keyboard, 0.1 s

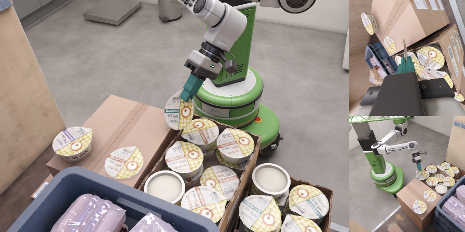R 4 551 640, -52 75 -41, 58 66 48, 3. Camera 1036, -4 70 71, 100 6 0

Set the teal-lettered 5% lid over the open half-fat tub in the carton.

> d19 r3 s11 i2 q1 l2 x3
